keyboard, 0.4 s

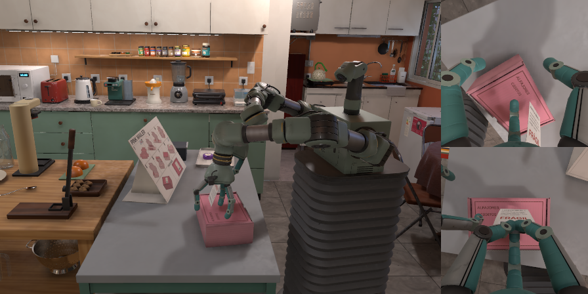R 12 496 1193, -46 88 -9, 26 23 94, 0, tips 0 -5 146, 5 4 147, -7 4 146. L -6 548 1053, -12 99 -9, -97 -14 -20, 98, tips 0 57 146, 49 -29 147, -49 -29 147. Base. Camera 693, 1 31 95, 100 -2 0

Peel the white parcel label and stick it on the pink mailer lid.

R> w1 z22 L> w1
